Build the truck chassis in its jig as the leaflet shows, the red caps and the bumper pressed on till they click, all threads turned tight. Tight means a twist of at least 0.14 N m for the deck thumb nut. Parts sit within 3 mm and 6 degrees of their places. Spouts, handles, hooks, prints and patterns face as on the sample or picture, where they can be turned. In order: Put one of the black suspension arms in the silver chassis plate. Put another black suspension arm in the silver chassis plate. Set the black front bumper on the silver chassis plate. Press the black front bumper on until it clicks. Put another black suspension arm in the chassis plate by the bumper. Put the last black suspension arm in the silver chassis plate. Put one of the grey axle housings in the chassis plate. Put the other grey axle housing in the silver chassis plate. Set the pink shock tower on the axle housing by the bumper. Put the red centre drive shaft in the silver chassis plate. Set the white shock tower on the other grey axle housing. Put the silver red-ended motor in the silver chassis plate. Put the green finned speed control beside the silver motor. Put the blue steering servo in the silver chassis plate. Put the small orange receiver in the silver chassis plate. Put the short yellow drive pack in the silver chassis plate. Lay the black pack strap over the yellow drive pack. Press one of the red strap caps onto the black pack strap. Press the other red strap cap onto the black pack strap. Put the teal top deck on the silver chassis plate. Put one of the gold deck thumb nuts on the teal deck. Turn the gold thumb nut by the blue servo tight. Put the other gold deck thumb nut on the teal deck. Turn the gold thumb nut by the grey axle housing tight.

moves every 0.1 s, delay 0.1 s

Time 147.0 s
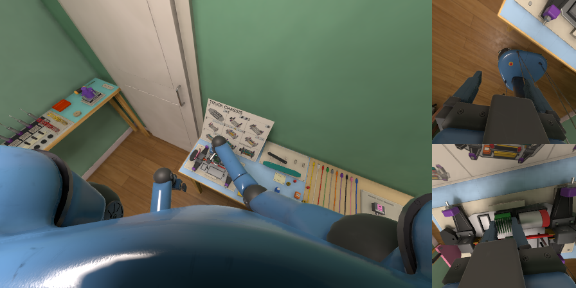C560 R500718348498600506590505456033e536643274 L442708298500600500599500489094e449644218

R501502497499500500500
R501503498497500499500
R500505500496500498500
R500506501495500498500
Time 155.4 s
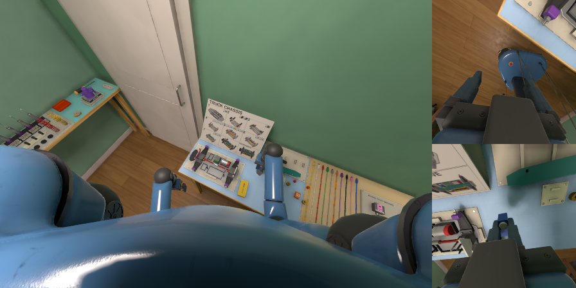C560 R560705329499600502591502459019e553651247 L442708298500600500599500489094e448644218

R450500533501501502500
R448500530501501502500
R447500526502501501500
R445500523502501501500
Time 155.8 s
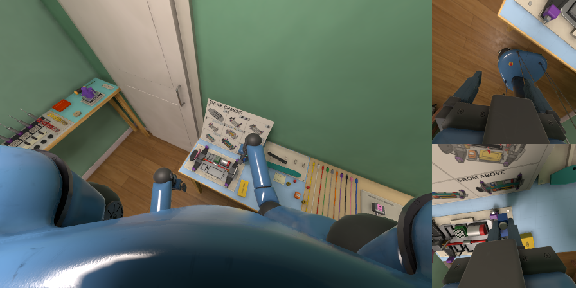C560 R538705343497600504591504458019e551649260 L442708298500600500599500489094e448644218

R444500519501501502500
R443500516501501502500
R443501513
R446505510501501501500
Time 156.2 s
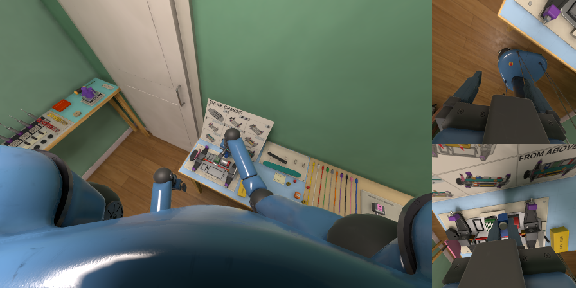C560 R513705351496600505590506457019e543646271 L442708298500600500599500489094e449644218

R451510507502501501500
R462518504
R473523502
R485519501
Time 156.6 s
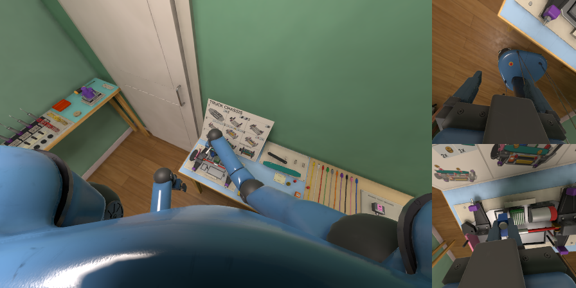C560 R493711354496600507590507456019e533641279 L442708298500600500599500489094e449644218

R494512500500500501500
R499506500
R501503500
hold
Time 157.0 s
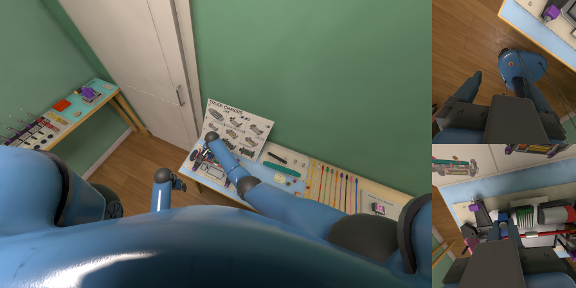C560 R490716354495600507589508456019e530639282 L442708298500600500599500489094e449644218

R500500500
hold
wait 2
R500502500
R500504500
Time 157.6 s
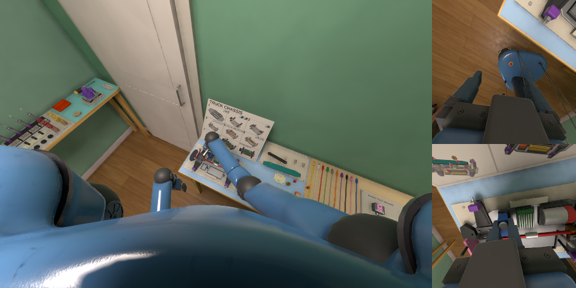C560 R490716354495600507589508456019e530639282 L442708298500600500599500489094e449644218

R501503499
R501501497
R502501496
R502502496
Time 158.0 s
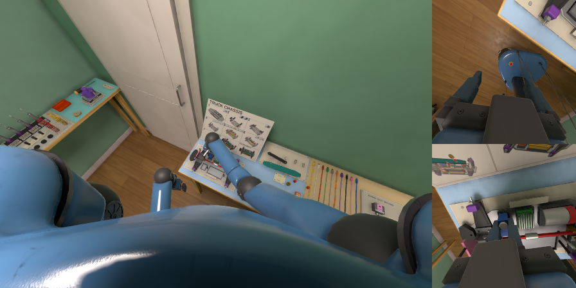C560 R490717353494600507589508456019e531639282 L442708298500600500599500489094e449644218

R501502497
R501503498498500498500
R500505500495500496500
R499506502493500495500
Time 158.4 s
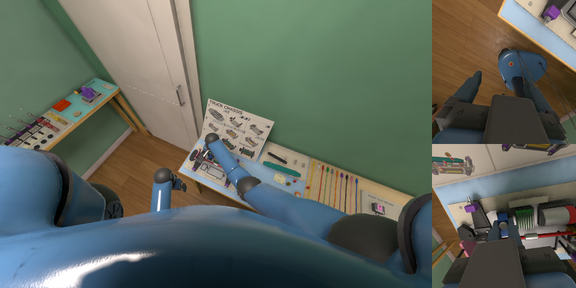C560 R490718353496600506589506456019e530639281 L442708298500600500599500489094e449644218

hold
R500501500499500499500
hold
hold
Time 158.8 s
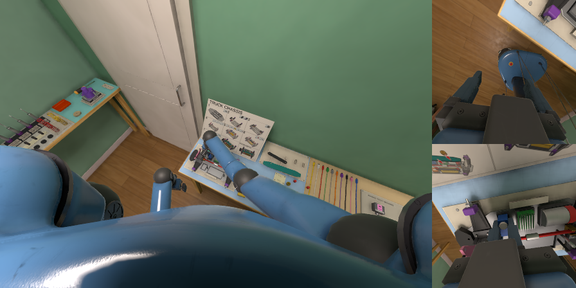C560 R490719354500600500590500455019e527634288 L442708298500600500599500489094e449644218

R500501500500500500510
R500501500500500500509
hold
hold
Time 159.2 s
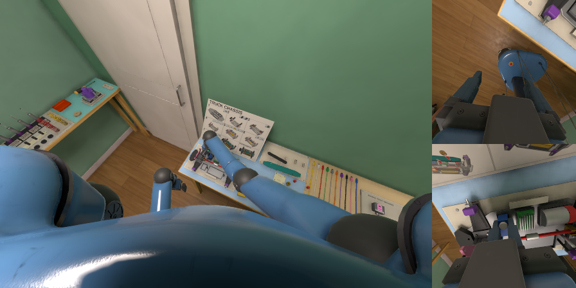C560 R490719354500600500589500455019e527634288 L442708298500600500599500489094e449644218

hold
hold
hold
hold
R500494499
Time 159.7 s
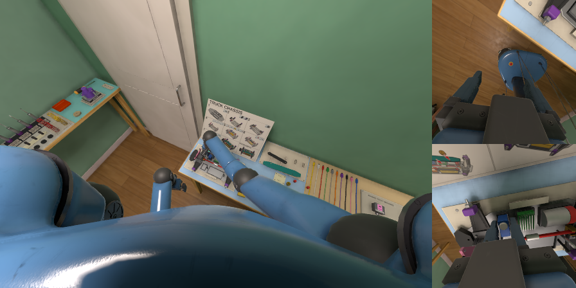C560 R490720354500600500589500455028e527634288 L442708298500600500599500489094e449644218

R500488499
R501482500
R503478500500499500500
R511483499500497500500
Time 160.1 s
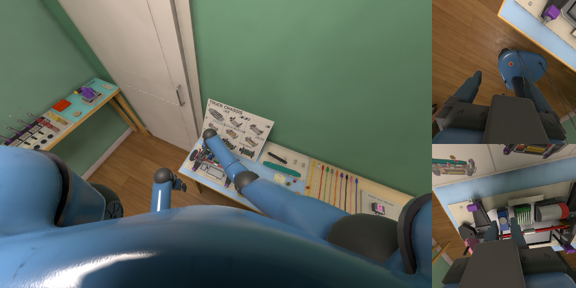C560 R490713354500600500590500456028e528636286 L442708298500600500599500489094e449644218

R520490499500494500522
R534496497500490500500
R545499496500487500500
R554501493500484500500
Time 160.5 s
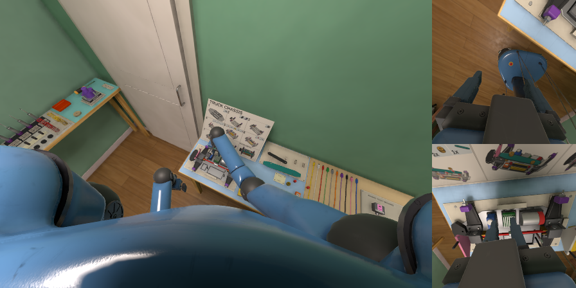C560 R502709353500600500594501467031e534640281 L442708298500600500599500489094e449644218

R559500490500482499500
R560500487500482499500
R560500485500482500500
R560501483499482499500
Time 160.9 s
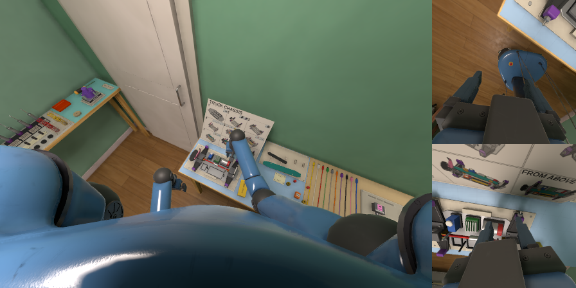C560 R528709348499600500600501493050e545646271 L442708298500600500599500489094e448644218

R559501481500482499500
R557500479500482499500
R557500477500482499500
R556500475500482499500
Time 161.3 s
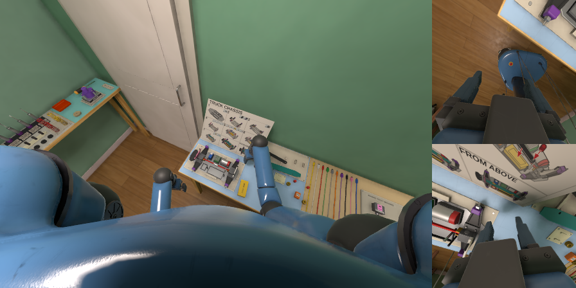C560 R554709339499600500598500521050e552649260 L442708298500600500599500489094e449644218

R555500472500482499500
R554500470500482499500
R553501468499481499500
R552501466499481499500
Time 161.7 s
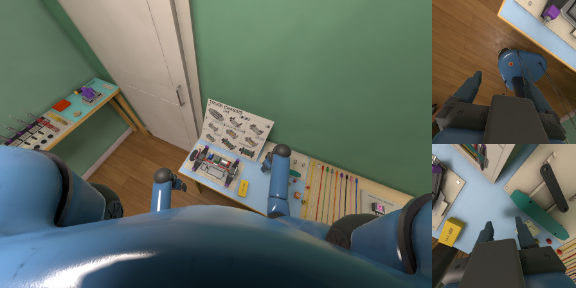C560 R578709326499600501588500548050e555651250 L442708298500600500599500489094e449644218

R551500464500482499500
R548500462500482499500
R547500461500482499500
R544501461499483499500
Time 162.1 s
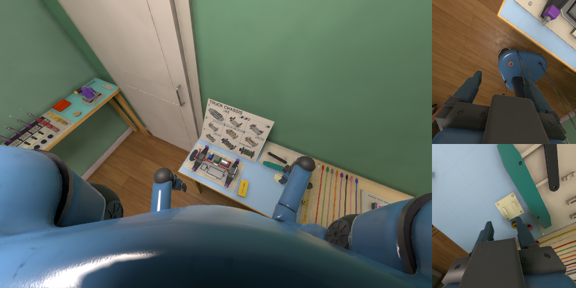C560 R600709309499600501571500570050e555651244 L442708298500600500599500489094e449644218

R540502462499484499500
R533507468499487499500
R524512476499490499500
R514513486500494499500
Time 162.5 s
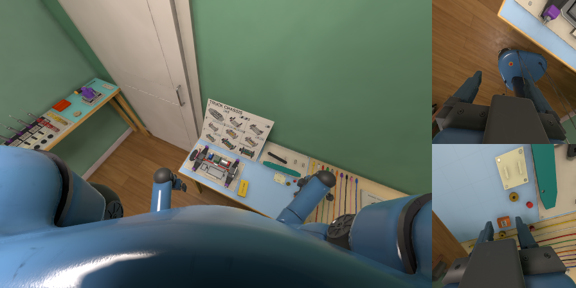C560 R616712294500600500554500584050e555651243 L442708298500600500599500489094e449644218

R507510494500497500500
R503506498
R501503499
hold
